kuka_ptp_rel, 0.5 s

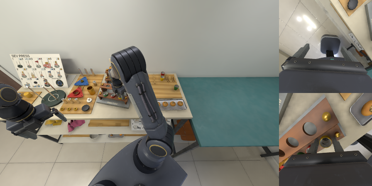R joints -26 40 -42 96 8 50 70, 487 -249 80, -1 1 -100, -99 -12 1, 48. L joints -22 16 -2 96 -19 76 26, 420 148 250, 0 0 -100, 0 -100 0, 110. Torso joints 538. Base. Head -41 50. Camera 31 -51 687, 48 -42 -77, -66 -75 0

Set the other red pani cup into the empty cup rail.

R: PTP_REL {A1 -2.15, A2 -2.84, A3 -1.50, A4 -1.29, A5 -1.57, A6 4.20, A7 1.04}
R: GRIP(48.6)
